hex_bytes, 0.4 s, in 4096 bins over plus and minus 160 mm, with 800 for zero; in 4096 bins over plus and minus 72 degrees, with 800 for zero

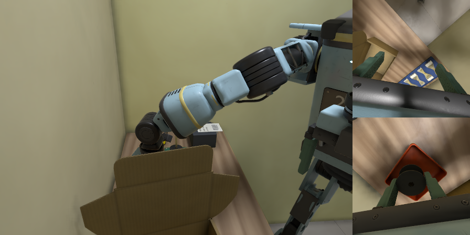R -69 517 544, 0 100 0, 96 0 -29, 55. L 271 266 280, 1 100 -1, 59 -1 -81, 110. Camera 602, 0 45 89, 100 -1 0

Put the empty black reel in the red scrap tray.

7F980B83F80080080096A800800800800800800000
